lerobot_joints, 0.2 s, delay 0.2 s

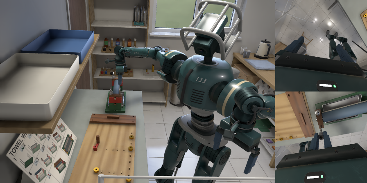R joints 105 118 -94 122 -91 101 34, 222 -511 238, 0 0 -100, -50 -86 0, 16. L joints 19 104 6 121 115 -104 33, 298 388 370, 0 0 -100, 0 -100 0, 110. Torso joints 486. Base. Camera 864 690 887, -48 -74 -47, -85 53 4
{"right_j1.pos": 105.0, "right_j2.pos": 118.0, "right_j3.pos": -94.2, "right_j4.pos": 121.9, "right_j5.pos": -91.2, "right_j6.pos": 101.4, "right_j7.pos": 34.3, "right_grip.pos": 15, "left_j1.pos": 18.9, "left_j2.pos": 103.8, "left_j3.pos": 5.7, "left_j4.pos": 121.4, "left_j5.pos": 114.8, "left_j6.pos": -103.7, "left_j7.pos": 32.8, "left_grip.pos": 100, "t1.pos": 486.3, "forward.pos": 0.0, "left.pos": 0.0, "turn_left.pos": 0.0}

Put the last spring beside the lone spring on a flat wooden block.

{"right_j1.pos": 103.4, "right_j2.pos": 118.4, "right_j3.pos": -97.5, "right_j4.pos": 121.8, "right_j5.pos": -93.1, "right_j6.pos": 97.0, "right_j7.pos": 33.8, "right_grip.pos": 0, "left_j1.pos": 18.8, "left_j2.pos": 103.8, "left_j3.pos": 5.8, "left_j4.pos": 121.3, "left_j5.pos": 114.8, "left_j6.pos": -103.6, "left_j7.pos": 32.8, "left_grip.pos": 100, "t1.pos": 486.3, "forward.pos": 0.0, "left.pos": 0.0, "turn_left.pos": 0.0}
